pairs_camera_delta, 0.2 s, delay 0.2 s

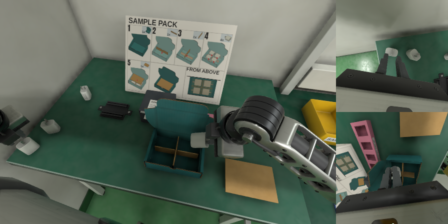R 125 77 469, -11 32 94, -7 94 -32, 6. L -454 76 491, -35 38 86, 55 -65 52, 22. Base. Head 17 52. Camera 534, 0 -62 -78

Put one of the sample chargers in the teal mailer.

R: position x=-31 y=-2 z=+15 rotation rx=+1.2 ry=+0.6 rz=+7.0 grip=+1 | L: position x=+0 y=+0 z=+0
